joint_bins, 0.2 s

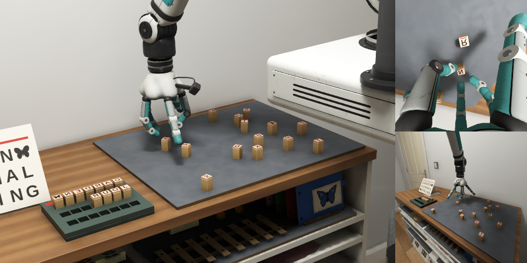R joints -11 57 86 0 37 -43, 640 111 914, -1 0 -100, 59 81 -1, 34, tips 0 -25 147, 111 -36 131, 15 20 146, -15 20 147, -111 -36 131. Torso joints 840. Base. Camera -535 853 1444, 76 -54 -36, -59 -80 -4

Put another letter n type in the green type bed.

128 129 128 128 128 128 55 128 128 128 128 128 128 128 128 128 128 128 128 128 128 128 128 128 128 128
